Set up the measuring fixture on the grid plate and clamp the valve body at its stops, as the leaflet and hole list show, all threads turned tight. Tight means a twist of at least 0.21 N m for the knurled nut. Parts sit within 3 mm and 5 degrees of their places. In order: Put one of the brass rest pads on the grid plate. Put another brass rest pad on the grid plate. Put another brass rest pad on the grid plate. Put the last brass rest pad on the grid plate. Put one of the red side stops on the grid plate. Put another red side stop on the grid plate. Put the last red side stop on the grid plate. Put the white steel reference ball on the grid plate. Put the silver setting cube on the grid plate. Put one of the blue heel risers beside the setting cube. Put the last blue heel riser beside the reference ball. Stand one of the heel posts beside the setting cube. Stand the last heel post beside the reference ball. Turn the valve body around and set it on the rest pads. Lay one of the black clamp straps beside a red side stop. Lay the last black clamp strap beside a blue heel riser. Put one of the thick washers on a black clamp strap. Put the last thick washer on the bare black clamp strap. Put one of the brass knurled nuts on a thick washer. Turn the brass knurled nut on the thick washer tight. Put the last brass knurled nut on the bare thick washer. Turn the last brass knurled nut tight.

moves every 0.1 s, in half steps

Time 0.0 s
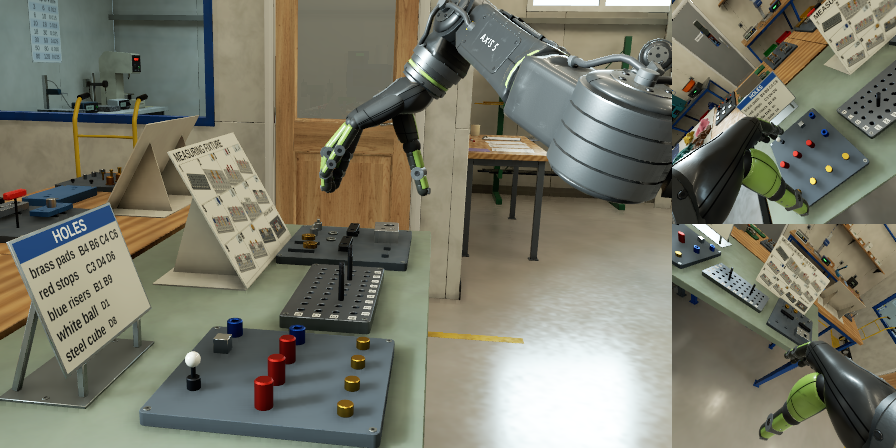C512 R630536590501600500403501526096t515488623i521606624m504606625r487607622l472604602e720503554 L513531461500600500597500476096t515512623i521394624m504394625r487393622l472396602e557508385

R502498496 L502498496
B502498500
B506492502
R500498500 B513483504
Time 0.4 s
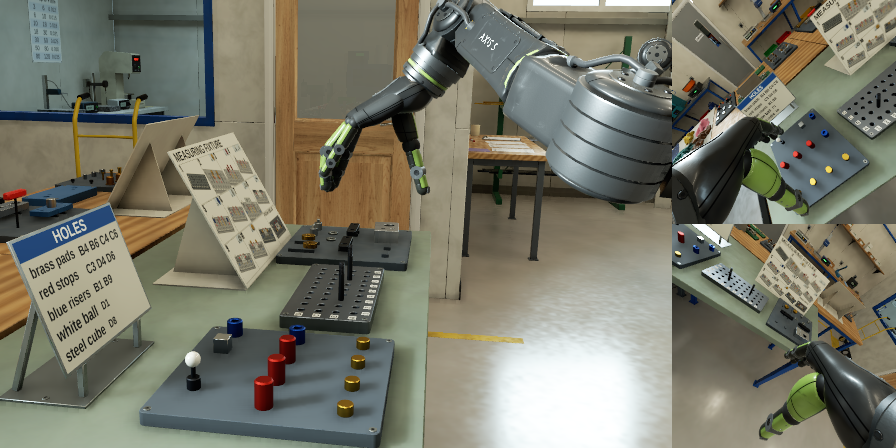C512 R629535591501600500403501525096t515488623i521606624m504606625r487607622l472604602e719503556 L513530462500600500597500476096t515512623i521394624m504394625r487393622l472396602e556508387

L497500505 B519475505
B525467506
B530461508
B535456510
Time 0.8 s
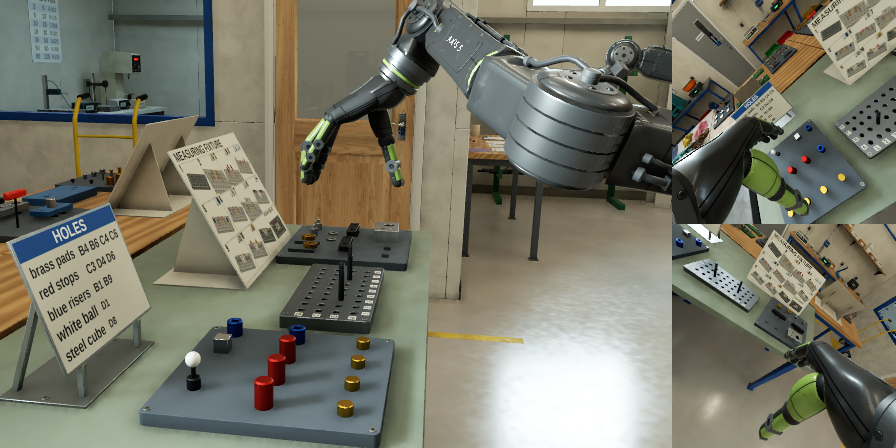C512 R619535608501600500403501523096t515488623i521606624m504606625r487607622l472604602e710503572 L505530477500600500598500478096t515512623i521394624m504394625r487393622l472396602e551508400

B538452510
B540449510
B542447511
B542447511
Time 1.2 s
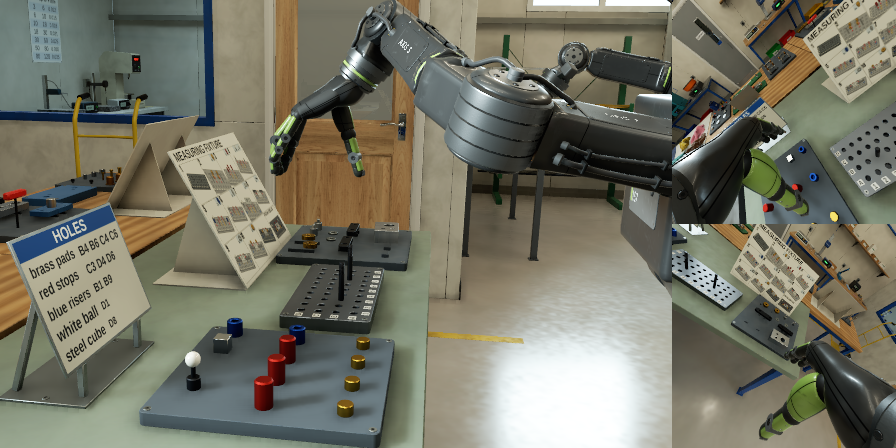C512 R602536633501600500402501520096t515488623i521606624m504606625r487607622l472604602e695503599 L492531499500600500598500481096t515512623i521394624m504394625r487393622l472396602e541508422

B542446511
B539449511
B536453510
B533457509
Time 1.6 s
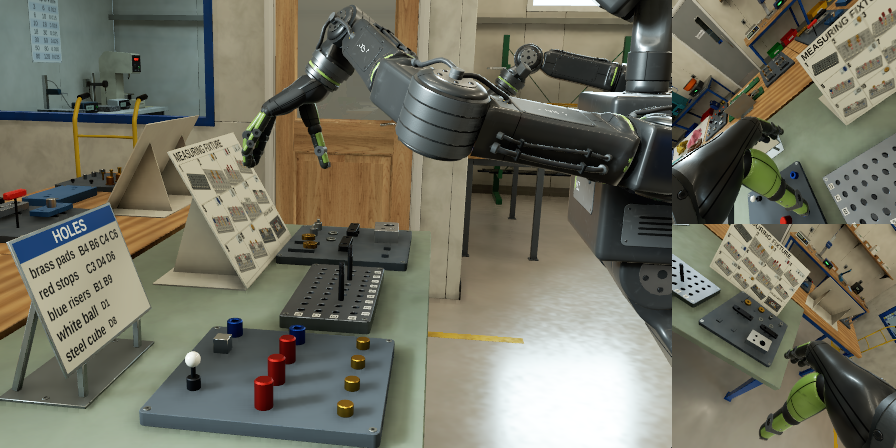C512 R585536657501600500402501517096t515488623i521606624m504606625r487607622l472604602e679503626 L480531519500600500599500484096t515512623i521394624m504394625r487393622l472396602e531508444

B529462508
B523470506
B518478504
B512486503
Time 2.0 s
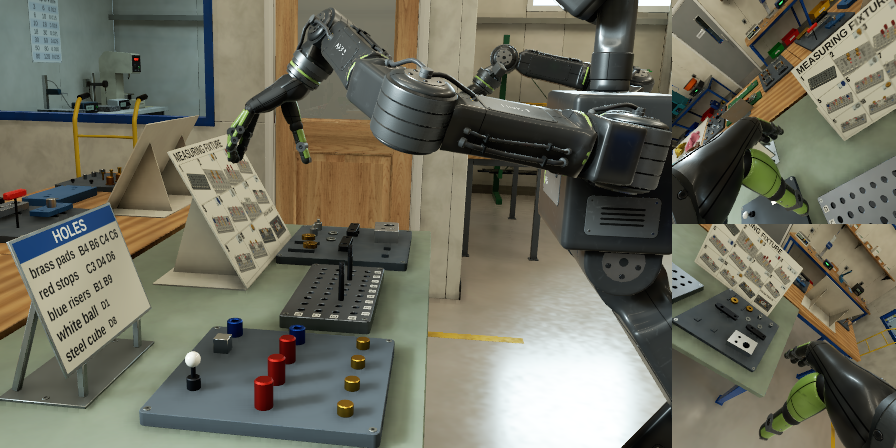C512 R575536669501600500401501516096t515488623i521606624m504606625r487607622l472604602e669503642 L472531530500600500599500486096t515512623i521394624m504394625r487393622l472396602e525508456

B505494502
hold
hold
hold
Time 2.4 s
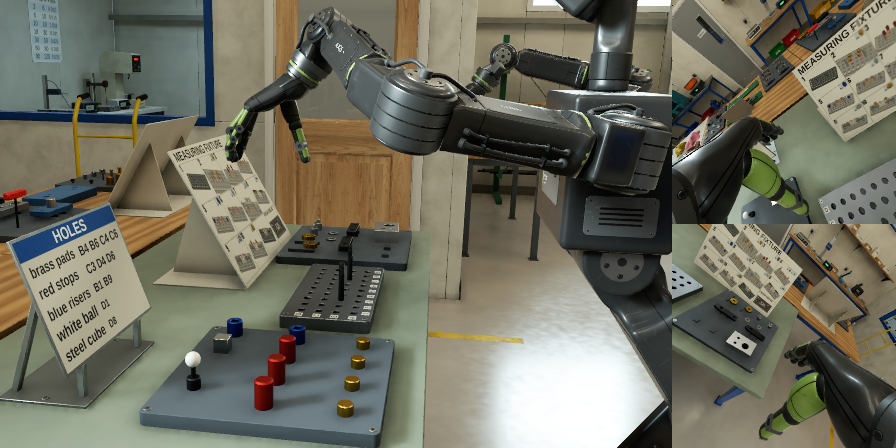C512 R575535669501600500401501515096t515488623i521606624m504606625r487607622l472604602e668503643 L472530529500600500599500486096t515512623i521394624m504394625r487393622l472396602e524508458

hold
hold
hold
hold
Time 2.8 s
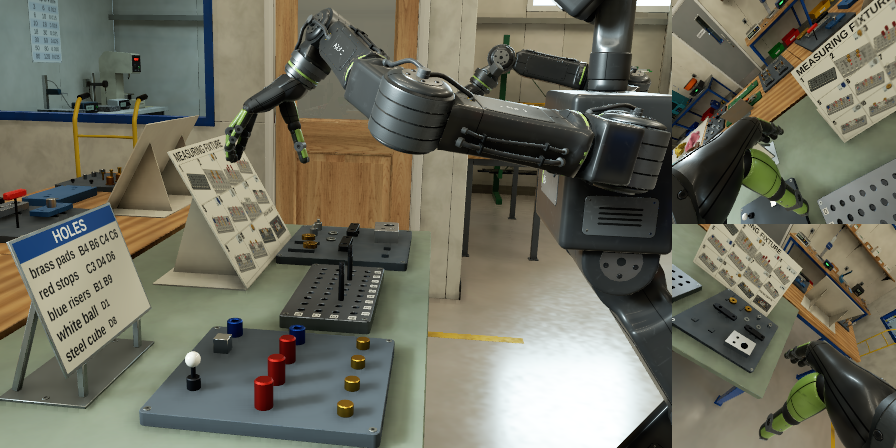C512 R575536670501600500401501515096t515488623i521606624m504606625r487607622l472604602e668503644 L472531530500600500599500486096t515512623i521394624m504394625r487393622l472396602e524508459

hold
hold
hold
R501508498e499510502 L501508498e499508502
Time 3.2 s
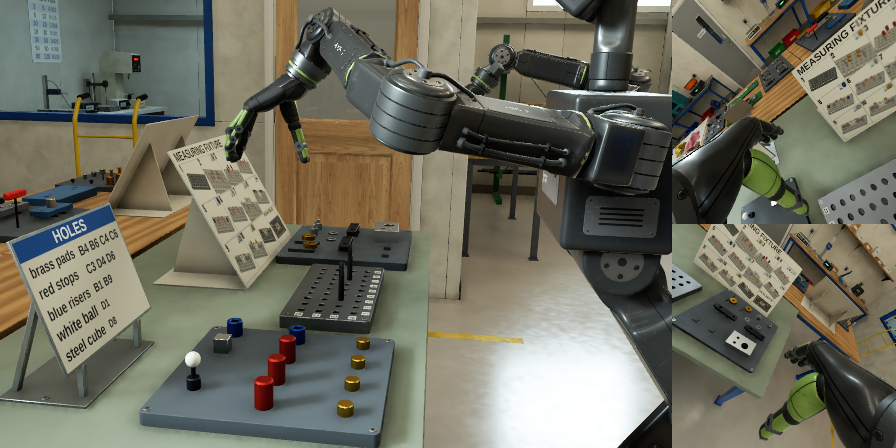C512 R575536670501600500401501515096t515488623i521606624m504606625r487607622l472604602e668503644 L472531530500600500599500486096t515512623i521394624m504394625r487393622l472396602e524508458

R501522498e499524502 L501522498e499524502
R501532498e500534500 L501534498e499534502
R502530496e500534500 L503530497e501534503
R503518497e500526500 L503518497
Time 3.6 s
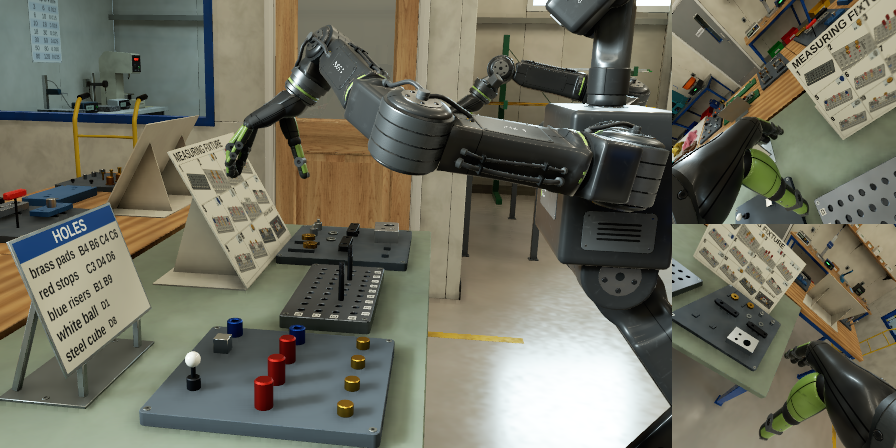C512 R575542670501600500401501515096t515488623i521606624m504606625r487607622l472604602e668509644 L472537530500600500599500486096t515512623i521394624m504394625r487393622l472396602e524514459

Re500510500
R501496498
hold
hold
hold
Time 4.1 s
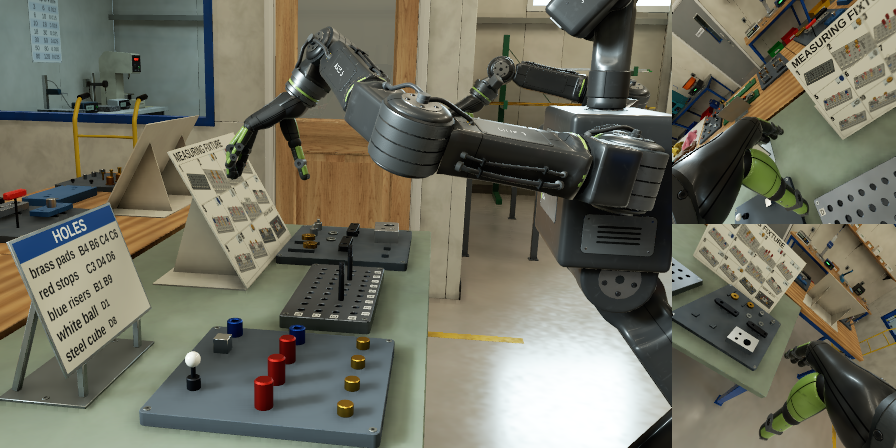C512 R575543670501600500401501515096t515488623i521606624m504606625r487607622l472604602e668510644 L472538530500600500599500486096t515512623i521394624m504394625r487393622l472396602e524515459

Lm500501500
Li498500500m500515500r500508501l500501501
Li496500500m500547485r500538496l502520507
Li495500500m501554465r502563471l505552498
Lm502540454r502552451l507562471
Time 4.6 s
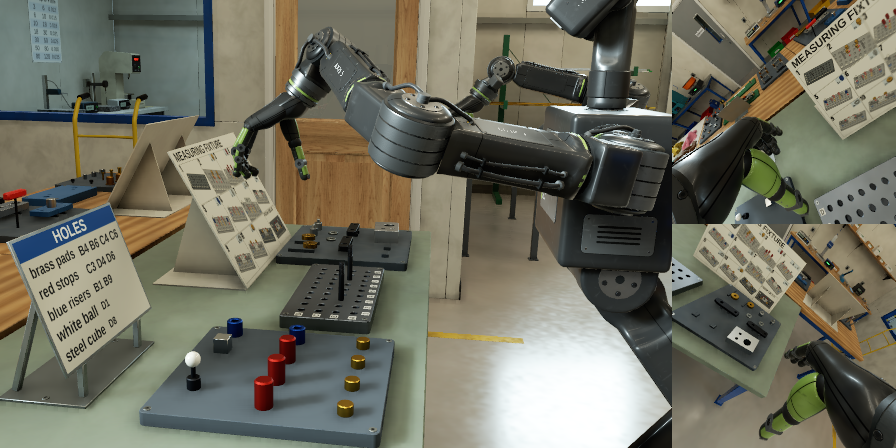C512 R575543670501600500401501515096t515488623i521606624m504606625r487607622l472604602e668510644 L472538530500600500599500486080t515512623i517394624m504440609r487435615l474422609e524515459

Li498500500m502517465r502525452l505540452
Lr501504474l502512464
Ll500500485
Lm500500499l501500497
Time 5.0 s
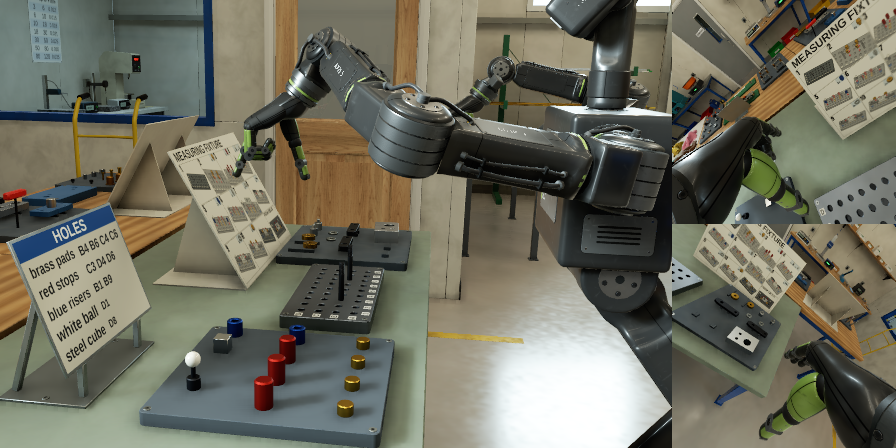C512 R575543670501600500401501515096t515488623i521606624m504606625r487607622l472604602e668510644 L472538530500600500599500486072t515512623i515395624m506457575r490460568l479462563e524515459

Rm500499500 Lr500500499l501500498
Ri498500500m500485500r500492501l500499501 Lr500500499
Ri496500500m500453485r500462496l502480507
Ri495500500m501445465r502438471l505448498 Ll500500499
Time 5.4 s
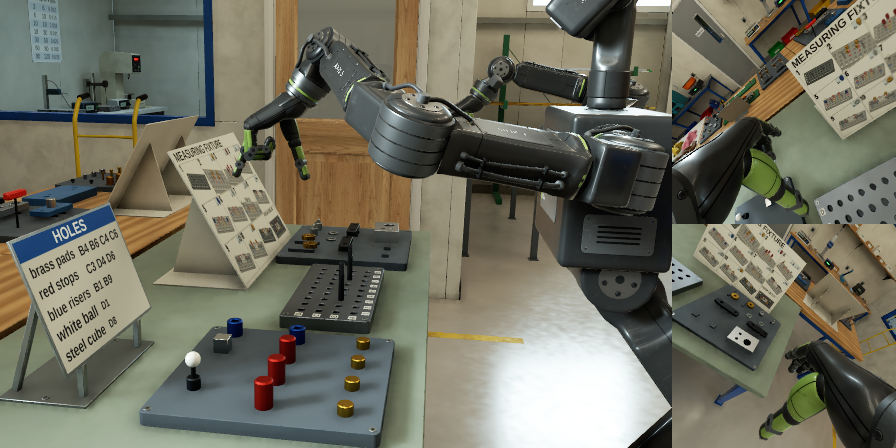C512 R575543670501600500401501515085t515488623i518605624m504571618r487579621l473591608e668510644 L472538530500600500599500486072t515512623i515394624m506457575r490460566l479462561e524515459

Rm502460454r502448450l507438471
Ri498500500m502484465r503475452l505460452
Rr501496474 Ll500499499
Rl500501483
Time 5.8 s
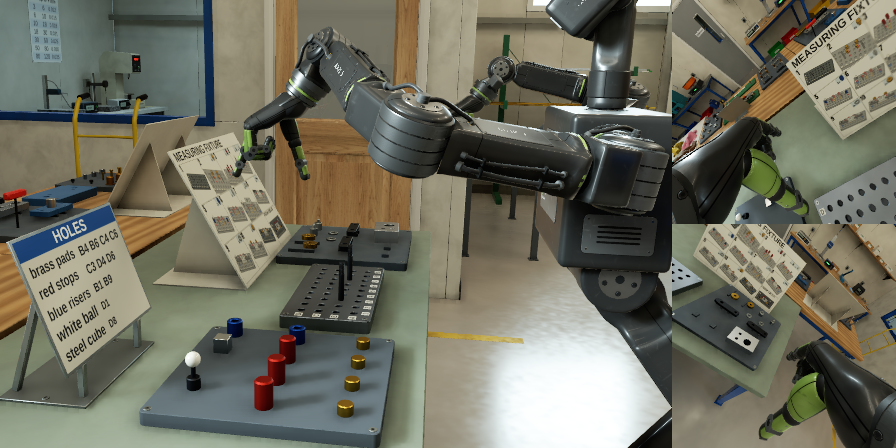C512 R575543670501600500401501515072t515488623i515605624m506544575r490540568l478538563e668510644 L472538530500600500599500486072t515512623i515394624m506457575r490460566l479461560e524515459

Rr500500498l501500498
R495494496t500511501i500489501r500500499l500501498 L506502492t500489501i500511501
R486486492500498500500 L512508483500502500500t500488501
R473482483t500514501i500486501 L520516470500506500500t500486501i500514501
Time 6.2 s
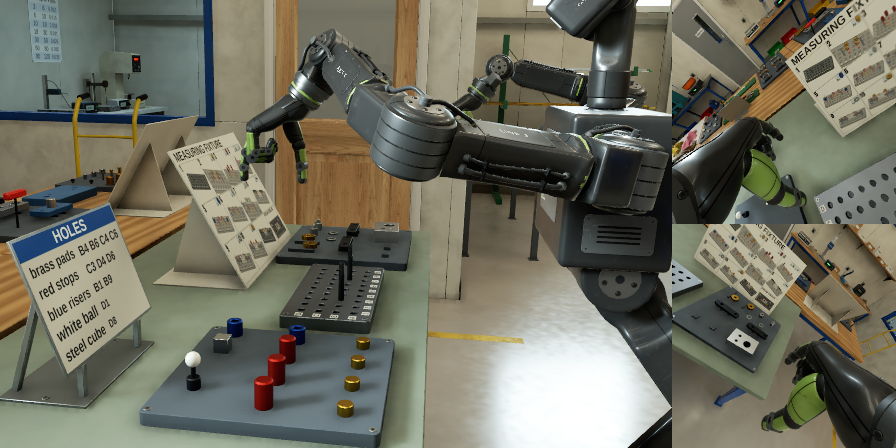C512 R573541669501600500401501515056t515498624i515594625m506544575r490540566l478539560e666510645 L474539528500600500599500485056t515501624i515405625m506457575r490460566l479461560e524516457

R453482474500498500500t500512500i500487500 L531526457500508500500t500488500i500513500
R435484468500496500500t500513500i500487500 L541536444500508500500t500487500i500513500
R424486463500496500500t500512500i500488500 L550544435501510498500t500488500i500512500
R418488462502496501500t500504500i500496500 L555546428501510498500t500489500i500511500
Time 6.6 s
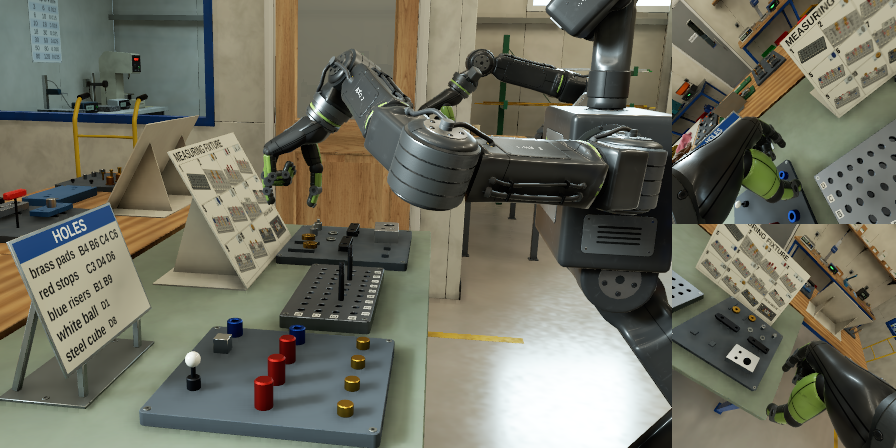C512 R558538662501600500401501512033t515513624i515579625m506544575r490540566l478539560e656508652 L483548516500600500598500478032t515486625i515422625m506457575r490460566l479461560e529522443

R415490459501496503500t501514498i501486498m500500497r500500498l501500498 L558548426500510500500t500491500i500505500
R415492459499496502500t500502500i500498500m500499500r500500499l501500500 L558550426498510499500t500498500i500504500
R417494460500496500500t500499500m500500501 L558548427499510497500t500498500
R424498463502496501500t499497501i499505501r500500501 L552544434501508498500i500503500m500500499e564514428
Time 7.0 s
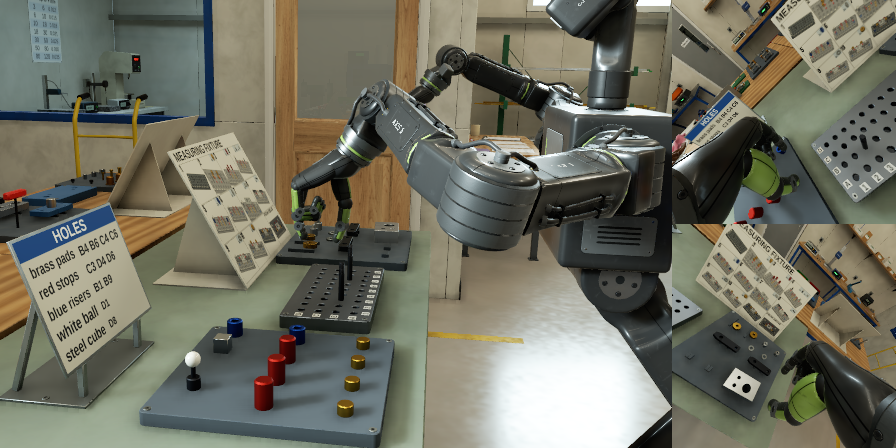C512 R540537654501600500400501509028t515516624i516575625m506544574r490540565l479539559e635515662 L496558500500600499596500471024t515481625i516427625m506457575r490460566l479461560e541529425

R444500474501496503500e383608530 L541538449501506498500t500491498i500509498m500500497r500499498l500500498e559508443
R456500480t500501500e378622512 L534532459501506498500t500497500i500503500m500500499r500500499l500500499
R460502482e393590499 L532532460t500501500i500497500m500500501l500500501
R463508481500498500500 L535544452500506500500r500500501l500500501
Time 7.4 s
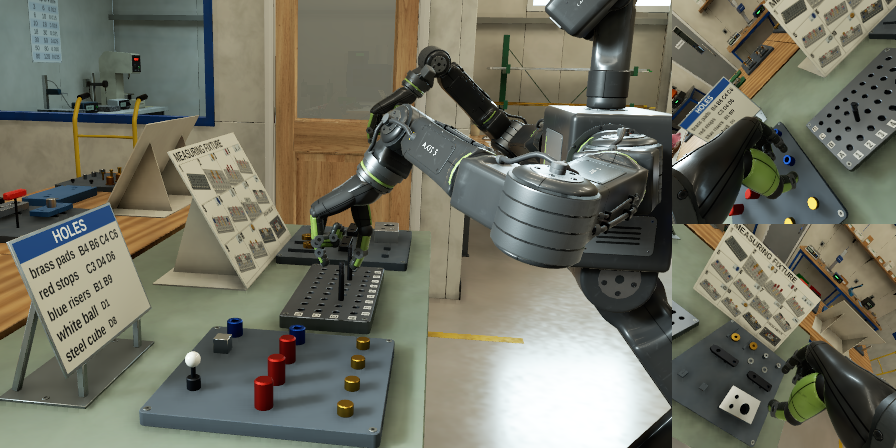C512 R530538650500600500400500508028t515517624i515576625m506544575r490540566l479539560e611537666 L502565492500600500595500468019t515477624i516430625m506457573r490460565l478461559e553530414

R470514480 L543562445500508500500i499497500
R484510486 L541568449500508500500
R496504494 L531568461500506500500
L519560478
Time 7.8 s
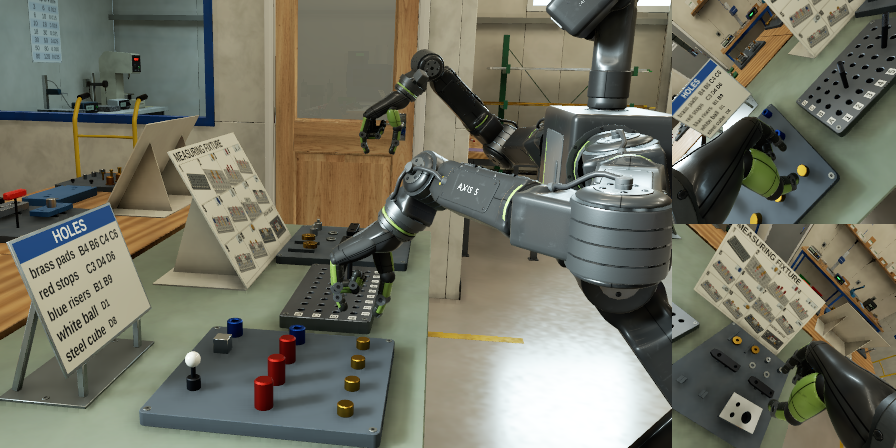C512 R526541647500600500400500507028t515517624i515576625m506544575r490540566l479539560e606540665 L510581482500600499593500463023t515479624i515427625m506457574r490460566l478461560e568533405

L510548492
L503528497
L501510498
L501502498
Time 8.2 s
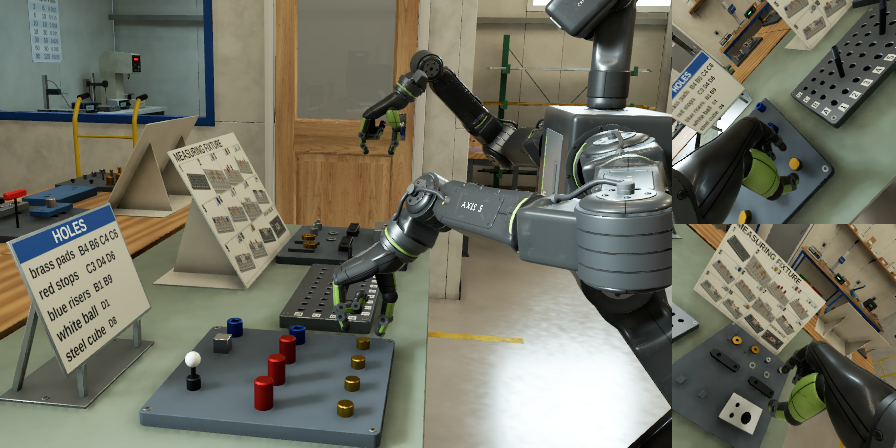C512 R526541648500600500400500507028t515517624i515576625m506544575r490540566l479539560e605540665 L511587481500600499593500463023t515480624i515427625m506457574r490460566l478461560e570534405

R503498499
hold
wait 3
R503496499 L503496499
hold
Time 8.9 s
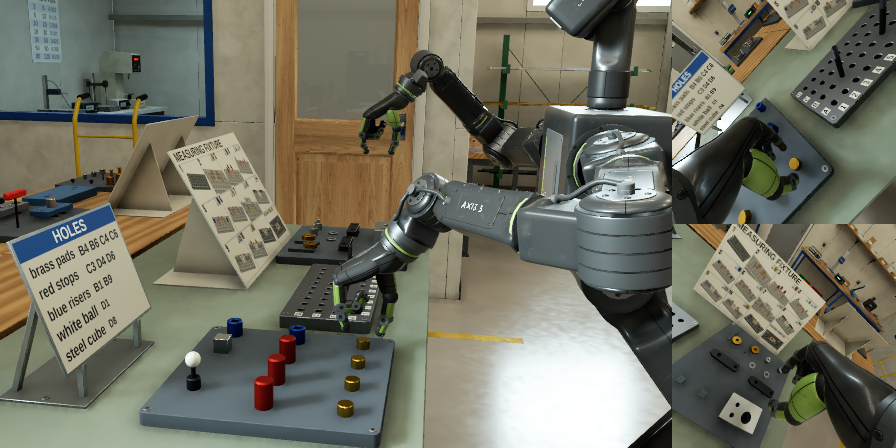C512 R526541648500600500400500507028t515517624i515576625m506544575r490540566l479539560e606540665 L511587481500600499593500463023t515480624i515427625m506457574r490460566l478461560e570534405

hold
L501498498
hold
Lt500495500i500504500
L501504498
L503512499t500495500i500504500
L502518501t500496500i500504500
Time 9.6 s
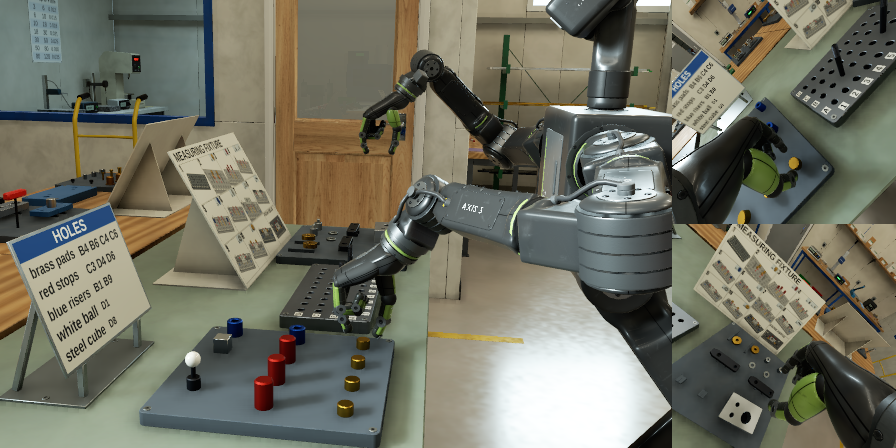C512 R526541648500600500400500507028t515517624i515576625m506544575r490540566l479539560e606540665 L511588481500600499593500463016t515475624i515430625m506457574r490460566l478461560e570534405

L502520501t500497500i500504500
L501514498t500497500i500504500
L503508499t500496500i500504500
Li500504500
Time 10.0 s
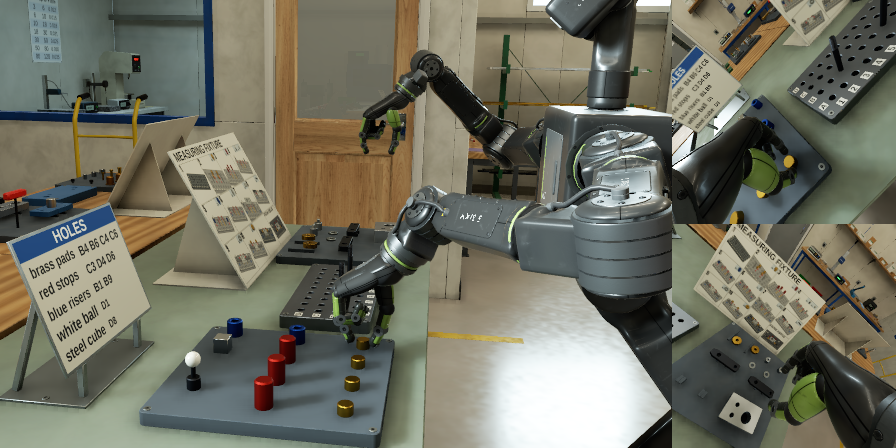C512 R526541648500600500400500507028t515517624i515576625m506544575r490540566l479539560e606540665 L511591481500600499593500463010t515471624i515435625m506457574r490460566l478461560e570535405

Lt499496500i500504500
Lt500501500i501505500
Lt500498499i500502499
Lt501492498i501508498m500500498r500500498l501500499
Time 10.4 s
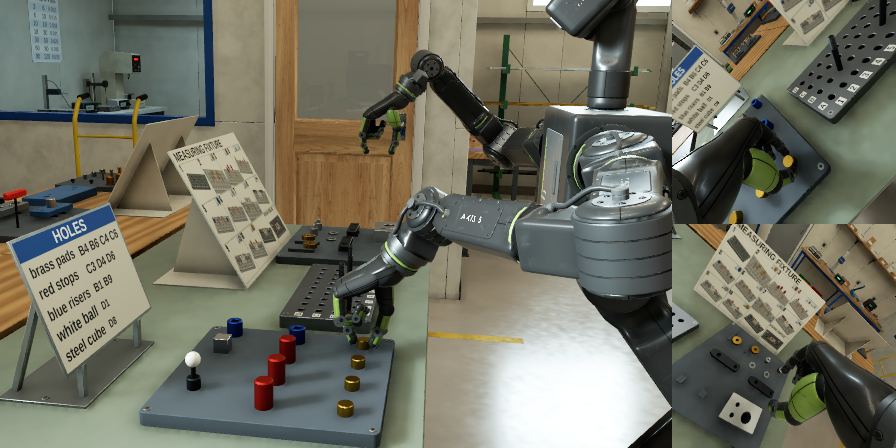C512 R526541648500600500400500507028t515517624i515576625m506544575r490540566l479539560e606540665 L511591481500600499593500463008t515470624i516438626m506457574r490460566l478461560e570535405

Lt502484495i502512495m500500497r500500497l501500497
Lt502483495i503515495m500500497
Lt501483495i502515495m500500497r500500497l501500497
Lm500500497r500500497
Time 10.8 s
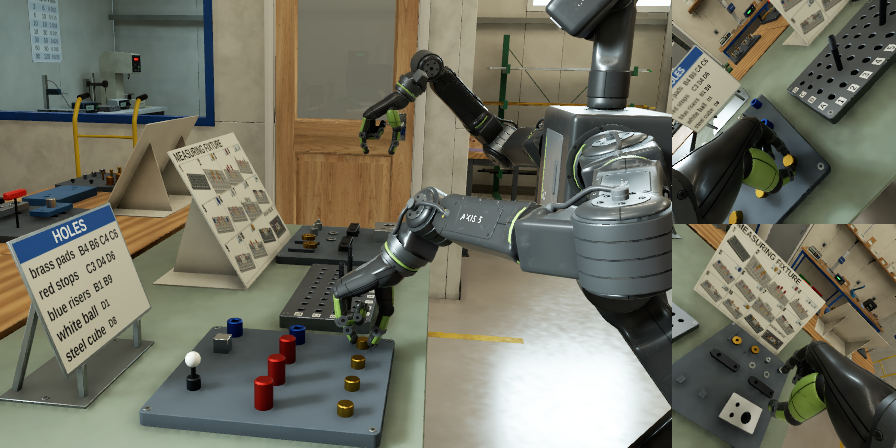C512 R526541648500600500400500507028t515517624i515576625m506544575r490540566l479539560e606540665 L511592481500600499593500463005t515468624i516439625m506456571r490460563l479461557e570535405

L500494500t502484495m500500497l501500498
L500488500i503516494m500500497r500500497l500500498
L501480498
L502474501m500500497r500499497l500500498
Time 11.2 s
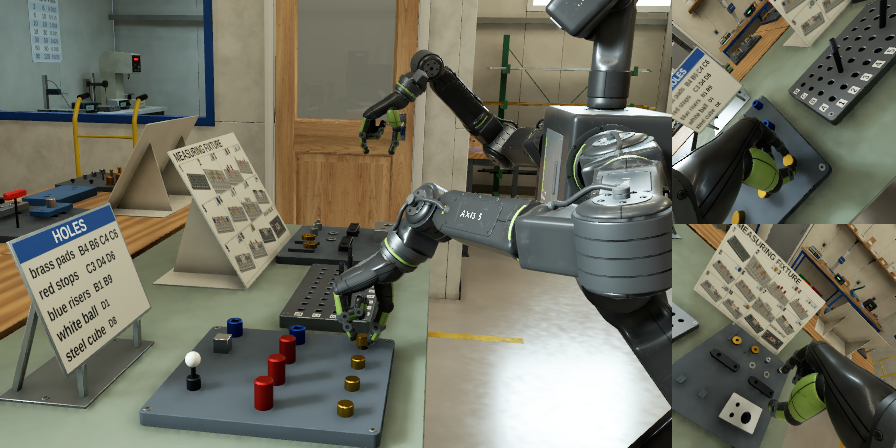C512 R526541648500600500400500507028t515517624i515576625m506544575r490540566l479539560e606540665 L511590481500600499593499463005t515468624i516439625m506456567r490460560l479461554e570534405

L499466511
L495460524m500500497l500499498
R503498499 L490454546m500499498r499499499
L485452566e424500542
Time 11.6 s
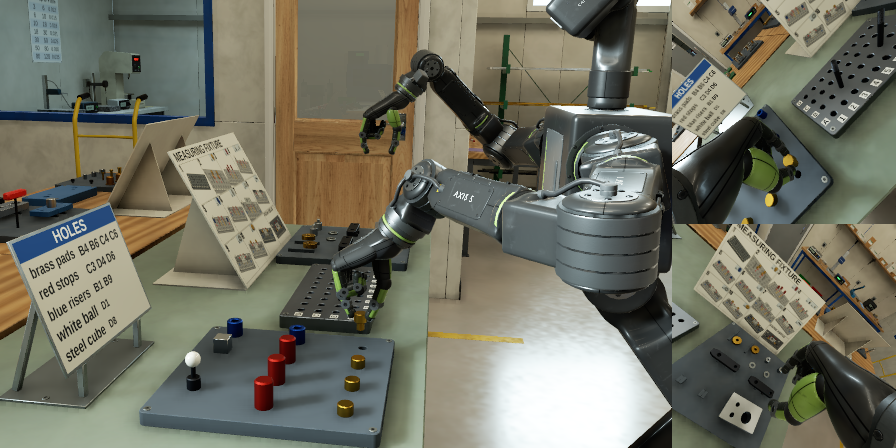C512 R526541648500600500400500507028t515517624i515576625m506544575r490540566l479539560e606540665 L510581487500600499593500463005t515468624i516439625m507456564r490459557l479460552e564535408

L481450579500498500500e408496557
Re500504500 L481454584m500500499r500499499l500499499
L483454585
L482452586500498500500
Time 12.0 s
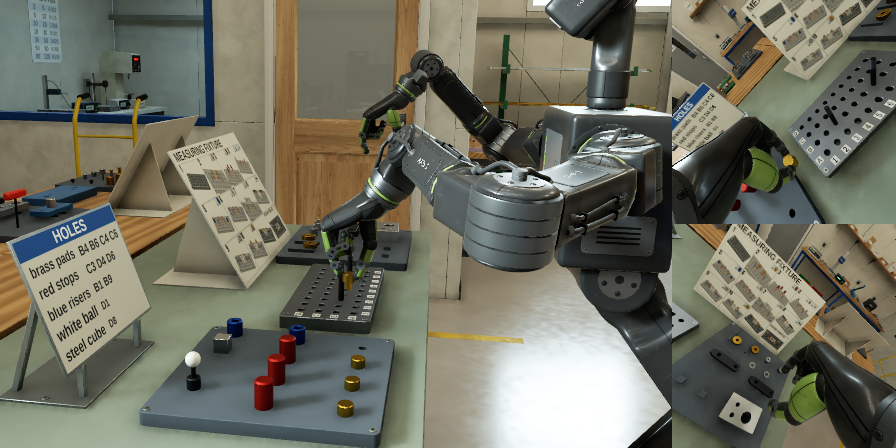C512 R526541648500600500400500507028t515517624i515576625m506544575r490540566l479539560e606539665 L505571505500600500593500464006t515468624i516439625m507455563r490458556l478459551e544532421

L483460585500498500500
L481460588
L482472591501498503500
L482490591
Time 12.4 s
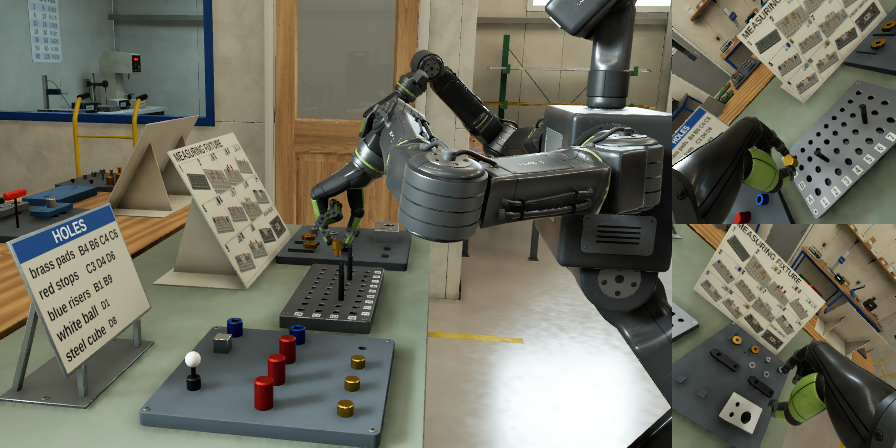C512 R526541648500600500400500507028t515517624i515576625m506544575r490540566l479539560e606539665 L501564524500600499594500465006t515468624i516439625m507455563r490458556l478459551e530530440

L484522578500498500500
L487554562
L491574538
L497576516
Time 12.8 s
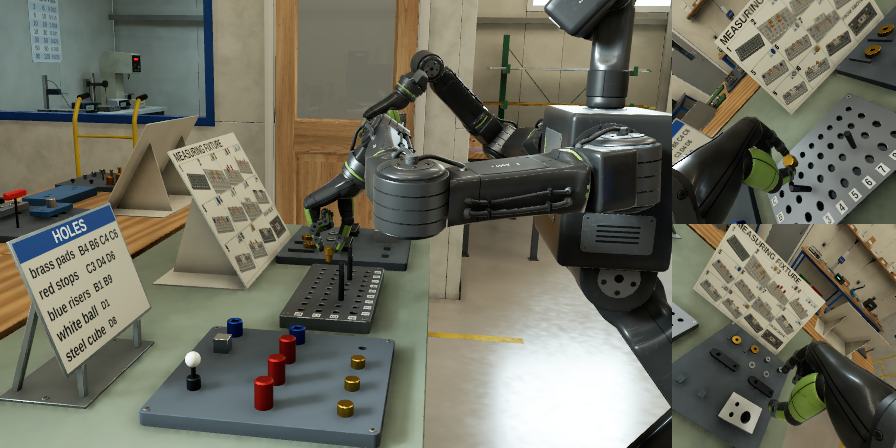C512 R526541648500600500400500507028t515517624i515576625m506544575r490540566l479539560e606539665 L497574539501600499594499466006t515468624i516439625m507455563r490458556l478459551e524535454

L502566505
L503548499
L501528498
L501512498
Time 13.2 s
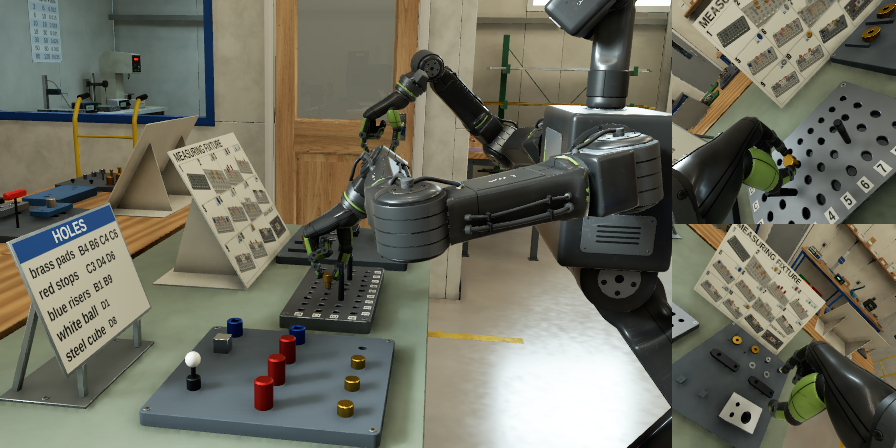C512 R526541648500600500400500506028t515517624i515576625m506544575r490540566l479539560e606539665 L497585540500600499594499466006t515468624i516439625m507455563r490458556l478459551e525542454

hold
hold
L502498496
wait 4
L502498496t503484495i502515495r500499500
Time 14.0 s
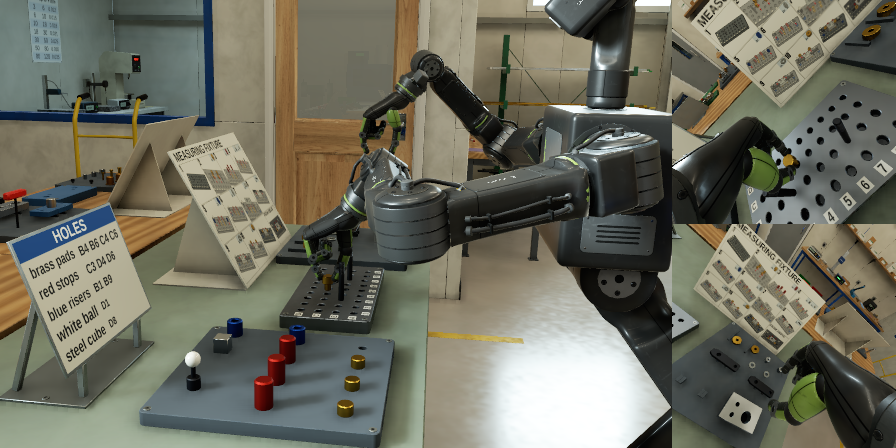C512 R526541648500600500400500507028t515517624i515576625m506544575r490540566l479539560e606539665 L497586540500600499594500466006t515468624i516439625m507455563r490458556l478459551e525542454

hold
hold
hold
hold
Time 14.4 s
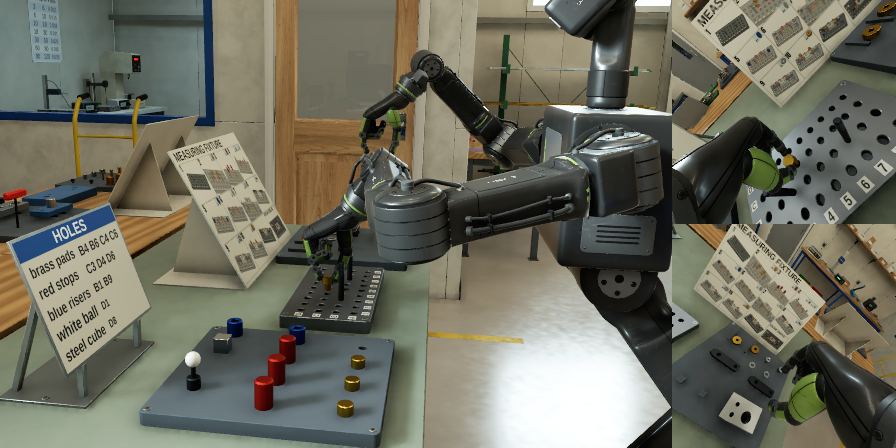C512 R526541648500600500400500507028t515517624i515576625m506544575r490540566l479539560e606539665 L497586539500600499594500466006t516468624i516438625m507455563r490457556l478459551e525542454

hold
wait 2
L502502496
L502506496502500501500
L501510498e500500500
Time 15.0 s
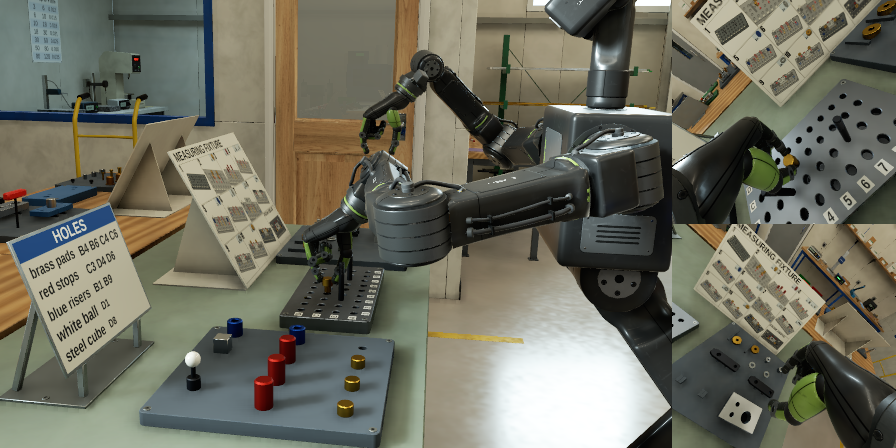C512 R526541648500600500400500507028t515517624i515576625m506544575r490540566l479539560e606539665 L497587539500600500594500466006t516468624i516438625m507455563r490457556l478459551e525543454

L503510499
L503508499
L503508499
L502508496
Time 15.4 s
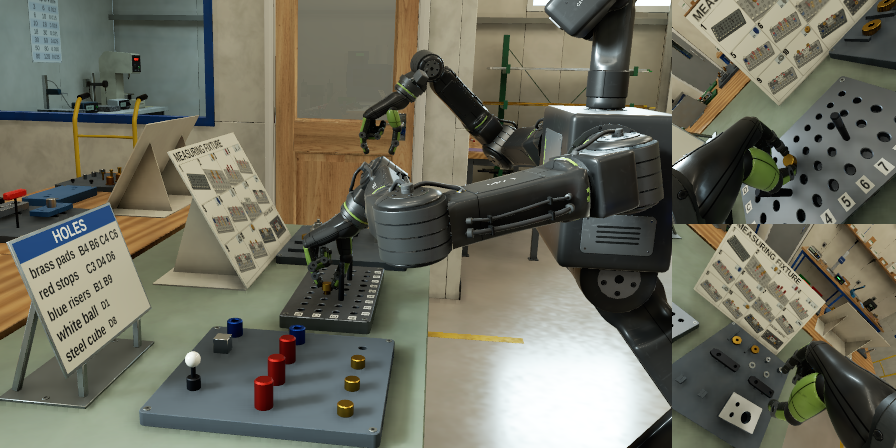C512 R526541648500600500400500507028t515517624i515576625m506544575r490540566l479539560e606540665 L497589539500600500594500466006t516467624i516438625m507455563r490457556l478459551e525543454

L503508497
L503508499
L503506499
hold
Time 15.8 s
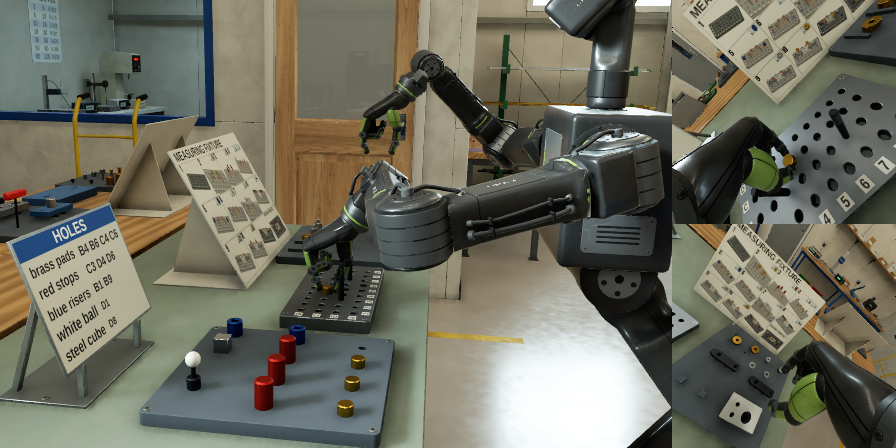C512 R526541648500600500400500506028t515517624i515576625m506544575r490540566l479539560e606540665 L497591539500600500594500466006t516467624i515438625m507455563r490457556l478459551e525544454

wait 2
Lt501492498i501508498
L503498499t500499500i500500501
L503496499t500502500i500498500
L501492498t500504500i500496500
L501480498t500510500i500491499m500500502r500501502l500501501
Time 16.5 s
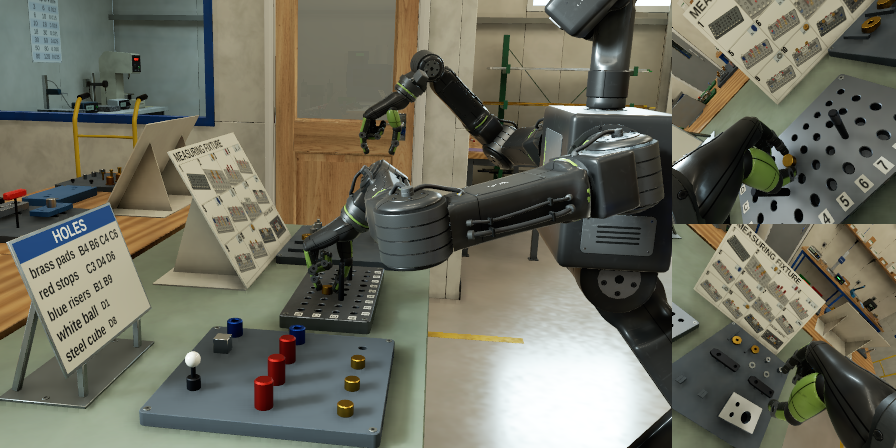C512 R526541648500600500400500507028t515517624i515576625m506544575r490540566l479539560e606540665 L497590539500600500594500466009t516470624i515435626m507455563r490457556l478459551e525544454

L502466496t500510500m500501507r500500504l501502505
L503450495t500507500m500502508r500501504
L502432492m500501507r500503504
L503416484500504500500m500500505r500502504l500500502
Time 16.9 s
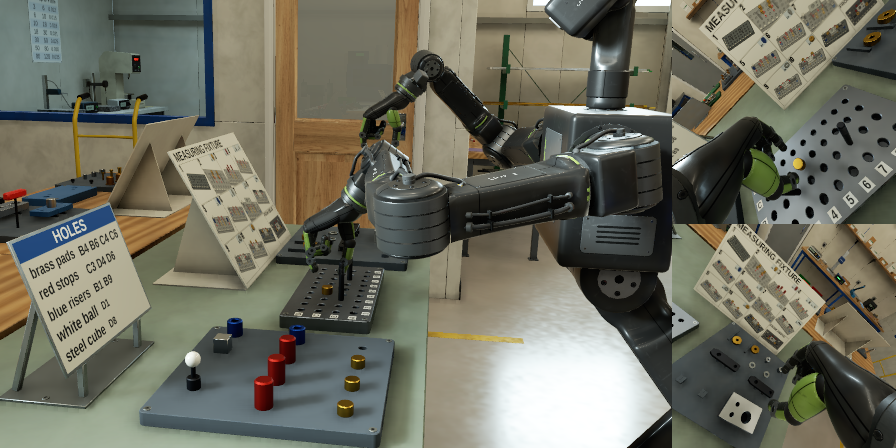C512 R526541648500600500400500507028t515517624i515576625m506544575r490540566l479539560e606540665 L497580539500600500594500466022t515479624i515427625m507457571r490459561l479461555e525539453

L506412472500510500500r500501505l500500502e504448471
L509424447500516500500
L511442424500520500500l500500502
L516472408500522500500
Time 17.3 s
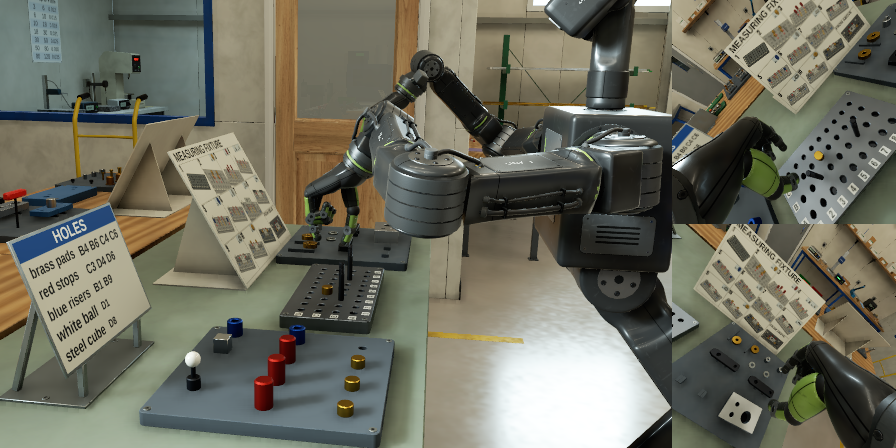C512 R526541648500600500400500507028t515517624i515576625m506544575r490540566l479539560e606540665 L499564529499600500590500456023t515479624i515427625m507457574r490460566l478461558e529531442

L516498404500524500500m500500501l500500502
L516518402501524498500
L516526404501522498500
L515530406498522499500
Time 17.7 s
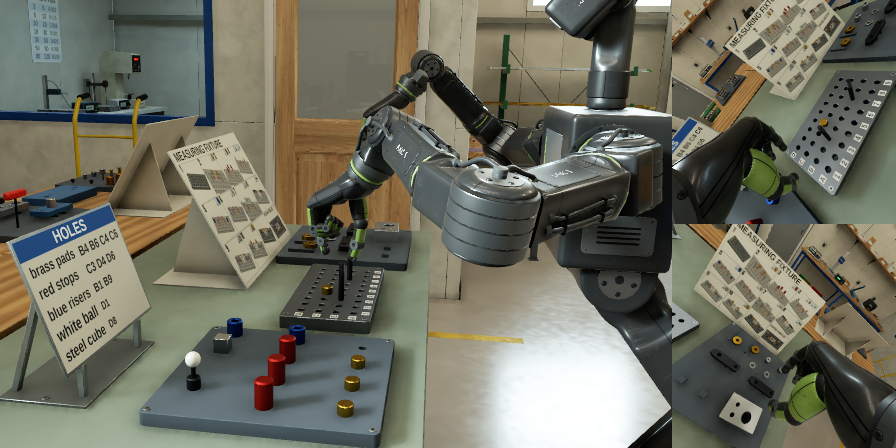C512 R526541648500600500400500506028t515517624i515576625m506544575r490540566l479539560e606540665 L502567508500600500581500441023t515479624i515427625m507457574r490460566l478461560e544533421

L516530404498522499500
L516530404500522500500
L515530406500524500500
L515532406500524500500
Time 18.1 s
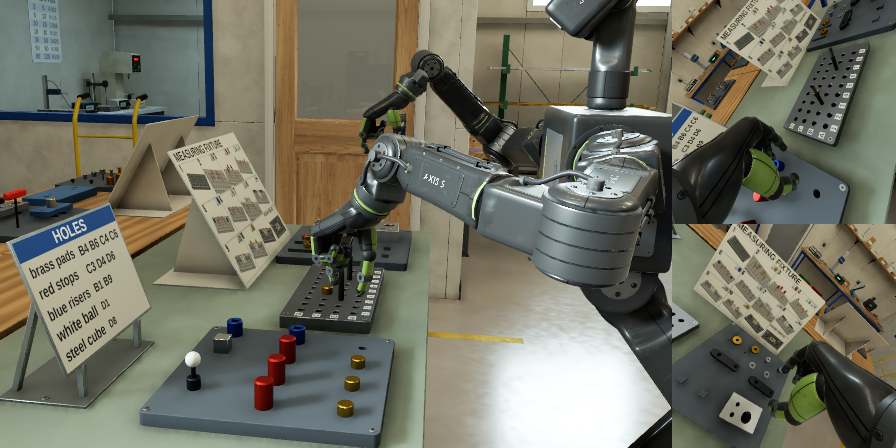C512 R526541648500600500400500507028t515517624i515576625m506544575r490540566l479539560e606540665 L505574488500600499570500428023t515480624i515427625m507457574r490460566l478461560e564533407

L513534409500522500500
L512536415500518500500
L512536426500512500500
L510536445
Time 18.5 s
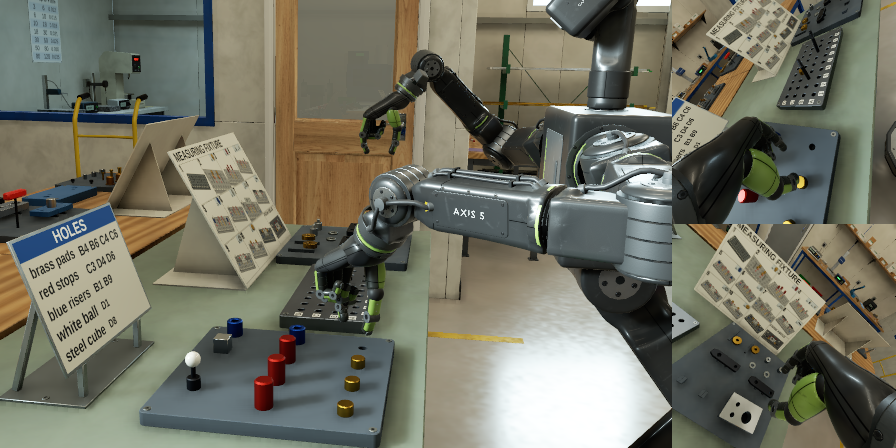C512 R526541648500600500400500507028t515517624i515576625m506544575r490540566l479539560e606540665 L508582469500600500560500420023t515480624i515427625m507457574r490460566l478461560e579530402

L507530466
L504520482498502499500
L503508495
hold
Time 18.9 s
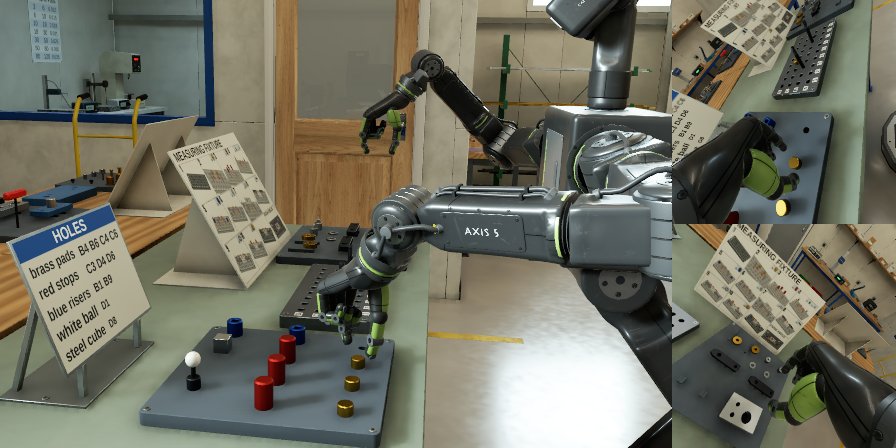C512 R526541648500600500400500507028t515517624i515576625m506544575r490540566l479539560e606540665 L509586465500600499559499419023t515480624i515427625m507457574r490460566l478461560e582530401

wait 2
L501498498
L501500498t500495500i500504500
L500506500
L501514503i500504500
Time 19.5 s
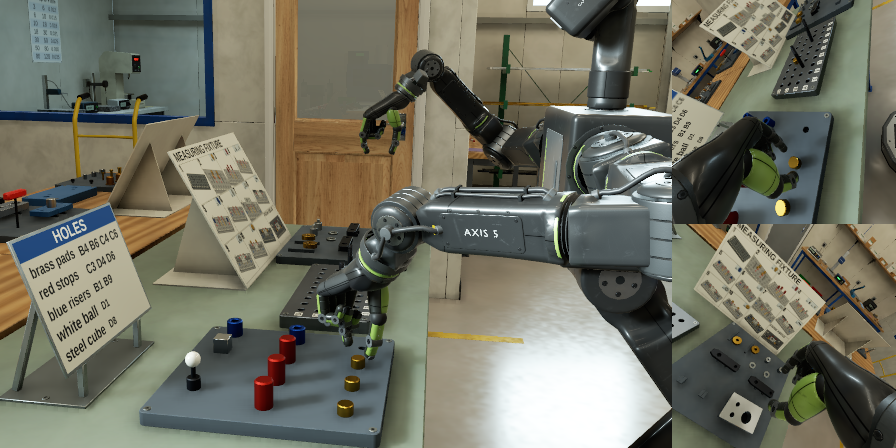C512 R526541648500600500400500507028t515517624i515576625m506544575r490540566l479539560e605540665 L509587465500600499559499419018t516476624i515430625m507457574r490460566l478461560e582530401

L499520502t500496500i500504500
L500520500i500504500
L500514500t500496500i500504500
L502508501t500496500i500504500
